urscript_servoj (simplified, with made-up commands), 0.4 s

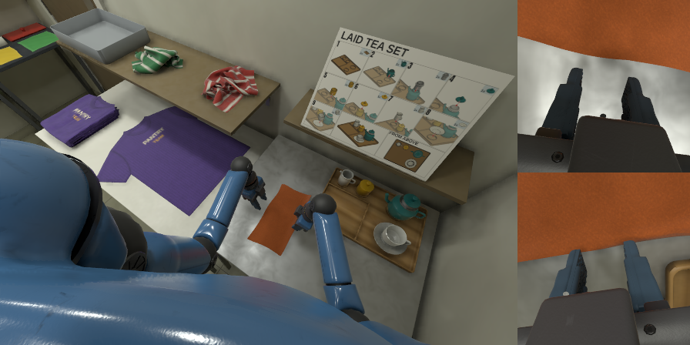R joints -22 1 96 10 -90 -56, 425 -33 55, 4 20 -98, 98 -20 0, 39. L joints 0 6 87 20 -97 -100, 462 141 52, -7 -35 -94, -98 20 0, 41. Torso joints 831. Base. Head 19 57. Camera 96 23 883, 51 18 -84, 32 -95 0
right: servoj([-0.3881, 0.0186, 1.6684, 0.1741, -1.5734, -0.9691])
right: rq_move(150)
left: servoj([0.0056, 0.1127, 1.5198, 0.3549, -1.6997, -1.7441])
left: rq_move(144)
set_torso([0.831])
set_base([0.000, 0.000, 0.0000])
set_head([0.3308, 0.9999])

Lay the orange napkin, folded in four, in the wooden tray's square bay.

right: servoj([-0.4169, 0.0706, 1.5369, 0.1660, -1.5027, -0.9760])
left: servoj([-0.0623, 0.1121, 1.4602, 0.3495, -1.6144, -1.6788])
set_head([0.3287, 1.0002])
